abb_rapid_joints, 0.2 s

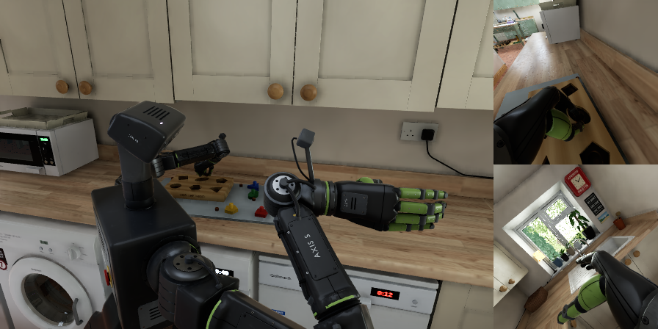R joints 82 70 -31 141 29 -115 135, 403 -376 420, 99 1 -14, 3 -99 14, 96, tips 15 -12 123, 21 106 124, 4 106 125, -13 107 122, -28 104 102. L joints 74 68 -67 76 37 -110 144, 463 641 86, 33 36 -87, 74 -67 0, 3, tips 15 -34 124, 16 -60 125, 7 -44 65, -10 -41 58, -21 -40 52. Torso joints 405. Base. Camera -110 -678 665, 48 80 -35, 86 -52 0
T_ROB_R: MoveAbsJ [81.8,70.4,-30.7,141.5,28.5,-114.9,134.5], vmax, fine, tool0;
T_ROB_R: g_MoveTo 96.0;
T_ROB_R: Set_thumb [14.9,-12.0,123.1];
T_ROB_R: Set_index [21.1,105.6,124.2];
T_ROB_R: Set_middle [3.9,106.2,125.3];
T_ROB_R: Set_ring [-12.6,106.7,121.6];
T_ROB_R: Set_little [-28.1,104.4,102.2];
T_ROB_L: MoveAbsJ [74.0,67.6,-67.3,76.1,37.5,-109.7,144.1], vmax, fine, tool0;
T_ROB_L: g_MoveTo 2.6;
T_ROB_L: Set_thumb [15.4,-34.2,124.2];
T_ROB_L: Set_index [15.6,-59.9,125.1];
T_ROB_L: Set_middle [6.8,-43.7,64.9];
T_ROB_L: Set_ring [-9.5,-40.7,57.6];
T_ROB_L: Set_little [-21.3,-40.4,52.0];
Set_torso [404.9];
Set_base [0.0,0.0,0.0];

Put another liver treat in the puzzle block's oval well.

T_ROB_R: MoveAbsJ [81.7,70.4,-30.8,141.4,28.5,-114.8,134.6], vmax, fine, tool0;
T_ROB_L: MoveAbsJ [73.1,68.9,-67.0,73.8,36.8,-108.5,144.0], vmax, fine, tool0;
T_ROB_L: g_MoveTo 0.0;
T_ROB_L: Set_thumb [16.3,-44.8,121.2];
T_ROB_L: Set_index [17.3,-50.3,121.7];
T_ROB_L: Set_middle [6.8,-44.2,62.9];
T_ROB_L: Set_ring [-9.6,-40.9,57.4];
T_ROB_L: Set_little [-21.0,-40.5,51.8];
Set_base [-0.1,0.0,0.0];
